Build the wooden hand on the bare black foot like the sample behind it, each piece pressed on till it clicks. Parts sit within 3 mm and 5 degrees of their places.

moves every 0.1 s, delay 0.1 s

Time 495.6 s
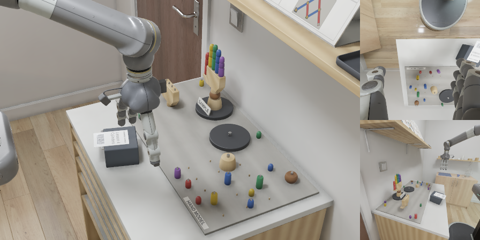C536 R478698509500600500464500593152t500408676i530590678m500590678r470590678e384605528

hold
B505500500
B518500500
B534500500
B543500500
B542500500
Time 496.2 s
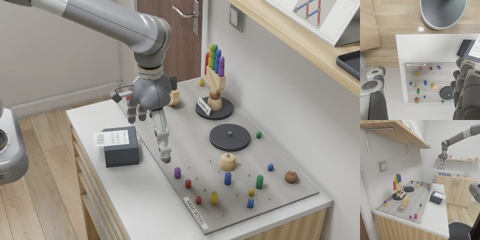C536 R490698514500600500464500593152t500408676i530590678m500590678r470590678e395605533

B531500499
B516500499
hold
hold
hold
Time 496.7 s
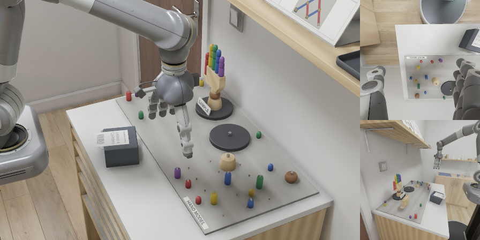C536 R497698516500600500464500593152t500408676i530590678m500590678r470590678e404605536

hold
hold
hold
Ri500502499r500502499
Ri500509496r500509496
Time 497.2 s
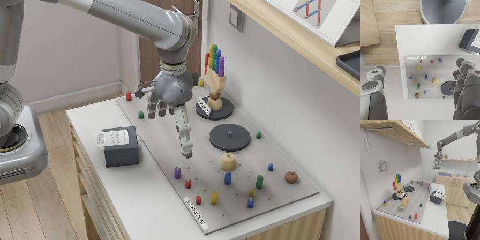C536 R497698516500600500464500593152t500408676i530590678m500590678r470590678e403605536

Ri500517491r500517491
Ri500523488r500523488
Ri500520488r500520488
Ri500516489r500516489
Ri500511491r500511491
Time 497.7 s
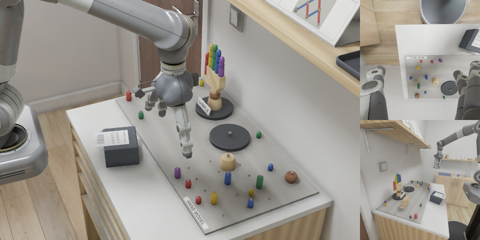C536 R497698516500600500464500593152t500407676i530615665m500590678r470615665e403605536

hold
Ri500505496r500505496
R503498502502500499500t500507500i500503497m500494500r500503497
R509492507507500498500t500512500m500488500
R517485513510500495500t500511500m500489500
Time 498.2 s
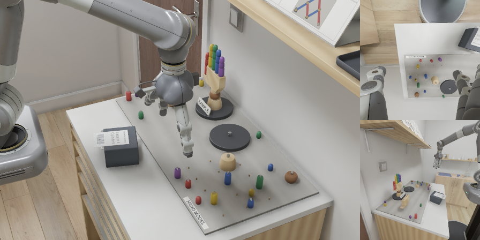C536 R498697517501600503464498593152t500411677i530624658m500587679r470624658e404605536

R524478519508500489500t500510499m500490499
R528474524507500485500t500508499m500490499
R530471527507500483500t500507500m500489500
R532472526507500481500t500506500m500488500
R532473526507500480500t500507500m500488500
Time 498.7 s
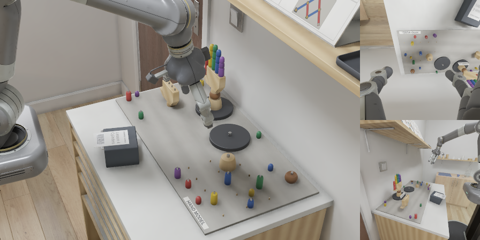C536 R513684529524596517462493592120t500425676i530625657m500569678r470625657e401604536

R531475528508500479500t500507500m500488500
R530483528509500478500t500508500m500488500
R527494524508500480500t500508499m500488500
R519505517506499485500t500509500m500489500
R511509510503499490500t500509500m500495500
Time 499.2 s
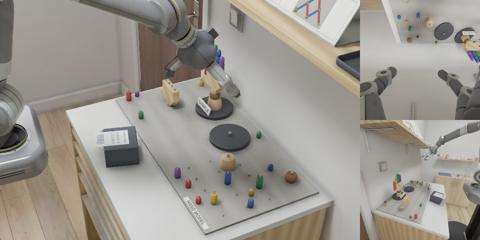C536 R530675544555578530460494591092t500435676i530625657m500551678r470625657e396603537

R504506504502500495500t500510500m500496500
R500502501t500510500
Rt500510500
Rt500499500m500497500
Rt500508499i500496504m500483497r500496504
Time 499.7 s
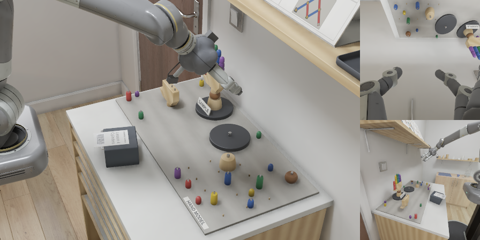C536 R532677545560573532459494591074t500448676i530625657m500546678r470625657e396603537

R501504502499500501500t500504500i500500501m500501500r500500501
R502515505498500504500t500512499i500497503m500488498r500497503
R504527510497500508500t500502500i500501499m500509501r500501499
R507539515495499512500
R508546517494499514500
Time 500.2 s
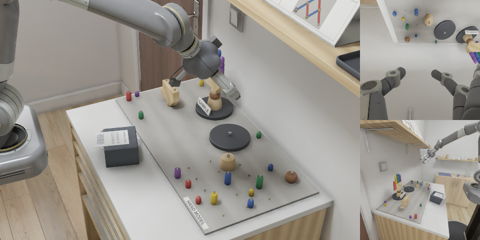C536 R533686548553579529459494591061t500455676i530623659m500539677r470623659e400604537

R508549518494499514500i500502498r500502498
R507550518494499515500
R507551518494499515500
R508551518493499515500i500503497r500503497
R507551517493499514500
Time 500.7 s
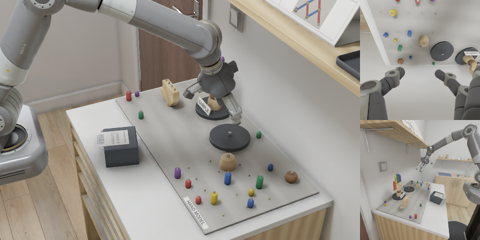C536 R537717559525595519459493591069t500453676i530622659m500545678r470622659e428615543

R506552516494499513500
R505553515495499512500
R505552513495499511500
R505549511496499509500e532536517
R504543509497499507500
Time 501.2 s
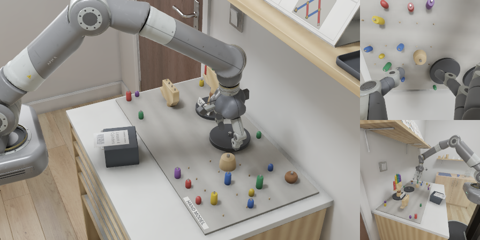C536 R540743566504599510459493591069t500453676i530622659m500545678r470622659e446630549

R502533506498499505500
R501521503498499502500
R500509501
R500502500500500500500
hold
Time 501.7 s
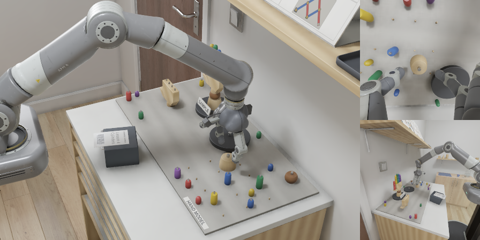C536 R540756568497600506458493591069t500453676i530622659m500545678r470622659e455642554

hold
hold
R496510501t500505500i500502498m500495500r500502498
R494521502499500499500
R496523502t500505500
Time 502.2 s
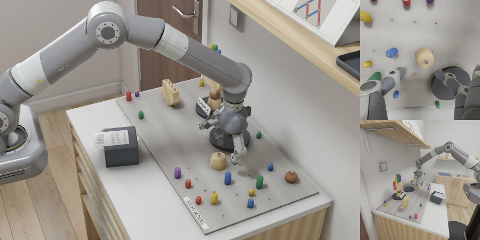C536 R539759568497600506458493591066t500454676i530622660m500543678r470622660e455643554

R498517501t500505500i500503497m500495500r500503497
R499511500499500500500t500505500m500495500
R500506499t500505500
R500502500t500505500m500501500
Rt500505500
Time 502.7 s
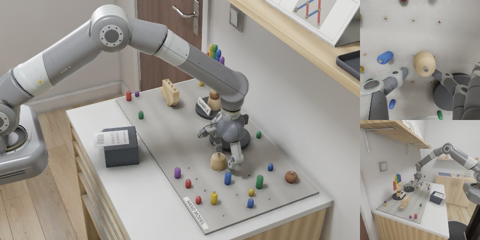C536 R539766568497600505458495591053t500461676i530621661m500538678r470621661e457645556

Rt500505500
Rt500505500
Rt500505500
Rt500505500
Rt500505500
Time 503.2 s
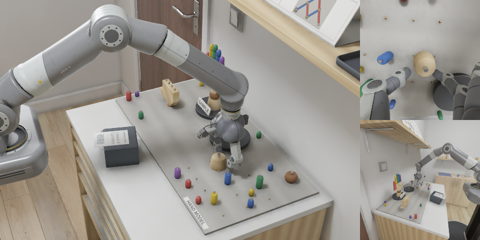C536 R539766568498600505458495591048t500468676i530621661m500540678r470621661e457645556

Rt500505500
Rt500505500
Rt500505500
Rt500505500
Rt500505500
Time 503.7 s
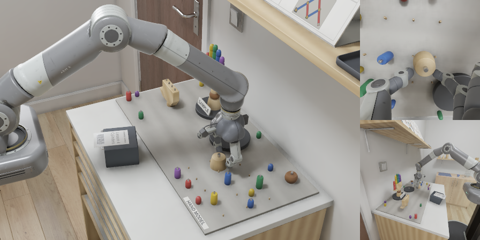C536 R539766568498600505458495591042t500474676i530621661m500540678r470621661e457645556

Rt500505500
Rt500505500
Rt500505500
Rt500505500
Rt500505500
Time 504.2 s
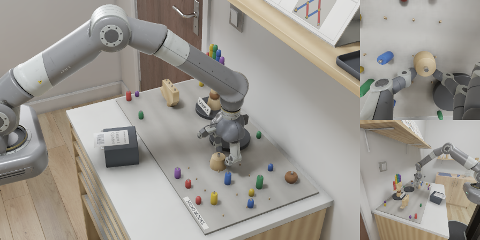C536 R539766568498600505458495591035t500481676i530621661m500540678r470621661e457645556

Rt500505500
R500496500t500499500i500505496r500505496
R500486500501500500500t500488501m500502500
R500478499t500474500m500504500
R500477499501500501500t500471499i500501499m500505500r500501499
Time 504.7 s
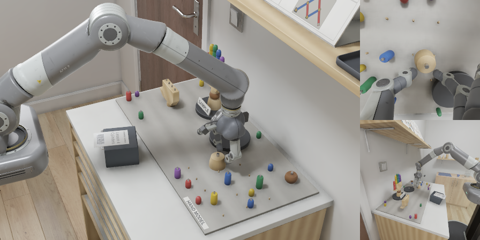C536 R539762569498600505458494591039t500479677i530624657m500541678r470624658e456644555

R500484499501500501500t500477499
R501493500t500487499
R500497500
hold
R500500500
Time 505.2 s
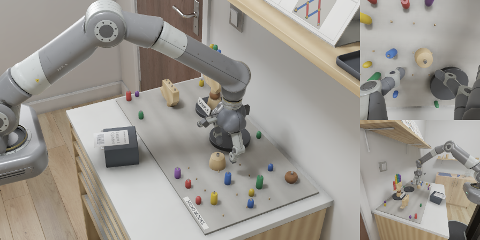C536 R539756568497600506458493591069t500453676i530625657m500545678r470625657e454641554

R498500500500499500500
R492500501501497500500
R486500502501495500500
R486500502500494500500
R489500502500495500500
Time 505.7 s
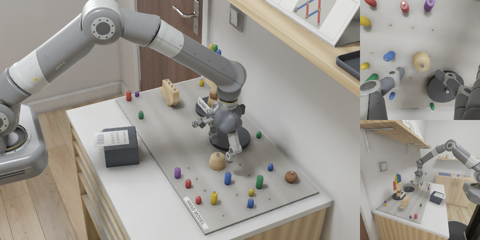C536 R534756569497600507452492587069t500452676i530625657m500545678r470625657e452638553

hold
R499500500
hold
hold
R500510500499500500500t500505500m500495500
R500520500
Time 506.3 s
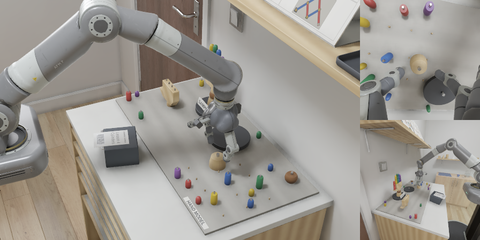C536 R533756569496600507450492587069t500452676i530625657m500545678r470625657e451637553

R500522500499500499500t500505500
R500517500499500499500t500505500m500495500
R499510500499500499500t500505500m500495500
R500505500t500505500m500495500
Rt500505500m500495500
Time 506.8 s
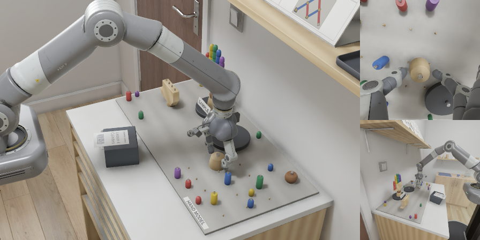C536 R533765569497600505450494587056t500459676i530625657m500538678r470625657e454641554

Rt500505500m500495500
R500500500t500505500m500495500
Rt500505500m500495500
Rt500505500m500501500
Rt500505499i500499501m500491498r500499501
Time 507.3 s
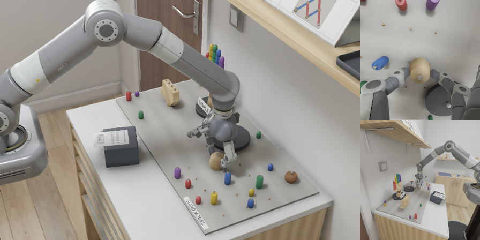C536 R533766569498600505450495587044t500465676i530625657m500533678r470625657e454641554

R500498500t500516495i500495504m500474491r500495504
R500488501t500526490i500493506m500459482r500493506
R502478505500499500500t500529489i500493506m500457481r500493506
R508474522500496500500t500530489i500492506m500456481r500492506e496498512
R514476540500493500500t500529489i500492506r500492506
R518483551500487500500i500492506r500492506
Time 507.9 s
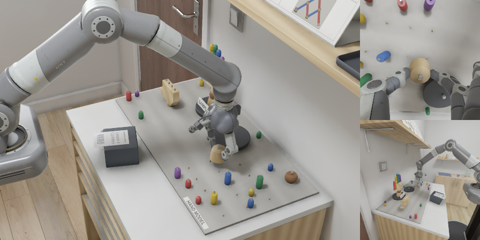C536 R534758573498600505448495585040t500467675i530617664m500530677r470617664e452639556

R519489551500481500500i500492505r500492505
R518497548500478500500i500492505r500492505
R516503543500479500500
R512511530500485500500i500494504r500494503
R507514516500493500500
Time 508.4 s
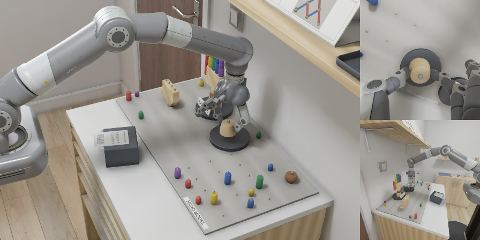C536 R544753600495600503423494563040t500467675i530605671m500530677r470605671e458653567

R503510506i500496502r500495503
Ri500500499m500457480r500495502
R500500500501500499500
Ri500498501
Ri500495502r500497501
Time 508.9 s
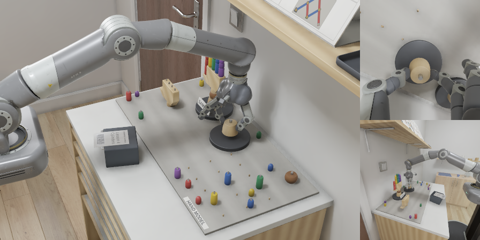C536 R546757604495600503419494558040t500467675i530601673m500530677r470597675e460659569

hold
R500500500
R501502501i500498501
R500506501
R500508500
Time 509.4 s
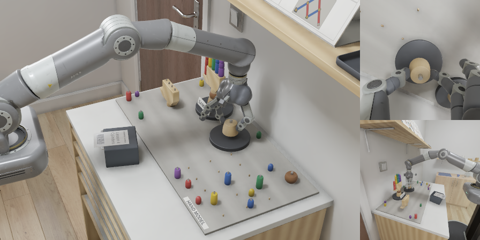C536 R546758604496600503419494558040t500467675i530596676m500530677r470595676e461660569

R500505500
R500502500
hold
hold
R500506500
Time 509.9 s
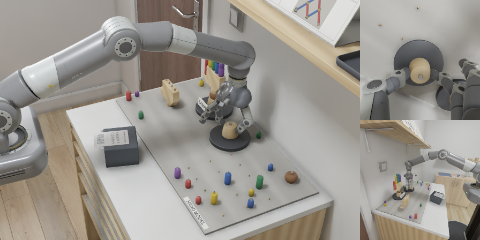C536 R546760604496600503419494558040t500467675i530595676m500530677r470595676e461660569

R500512500
R500513500
R500513500
hold
hold
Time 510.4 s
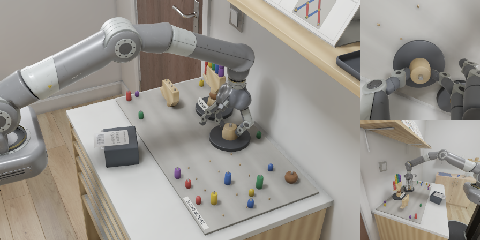C536 R546762604496600504419495558040t500468675i530595676m500531677r470595676e461661569

R500506500t500521493m500466488
R500501500500500500500t500507498m500487497
R500500500t500499500m500500501
R500499500t500498500m500502500
R501492499t500497500m500503500
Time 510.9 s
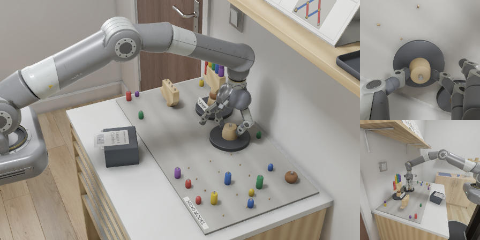C536 R546762604496600504419495558043t500466675i530595676m500533678r470595676e461660569

R501485499501500501500t500497500m500504500
R504480494502501501500t500492500i500515492m500507500r500514493
R509480487502503500500i500519489r500517491
R517481477503505499500i500520488r500517490
R525482467504508497500t500497501i500516489r500516489
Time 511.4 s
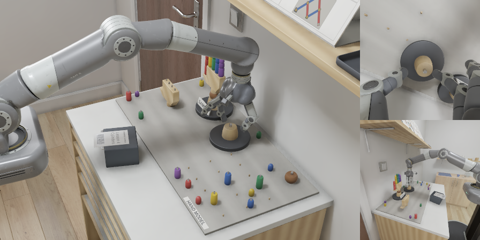C536 R549753600496600507421493560057t500459675i530609669m500540678r470607670e461658566

R532487458506511495500i500512491r500514490
R536492454507514494500r500511492
R537496453507515493500i500504497
R538498453506515492500r500502498
R537499452505515492500
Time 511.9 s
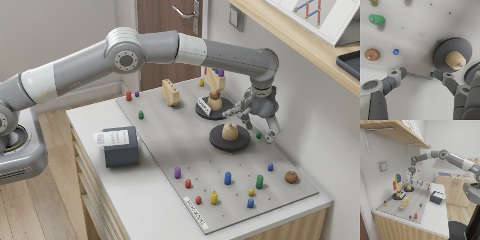C536 R570748574511598518438492578060t500457676i530623658m500540678r470623659e466661549

R536502452505514492500r500502498
R535509456504512492500i500502498r500503497
R532516461503510493500
R524520473502506495500
R515519484501503497500
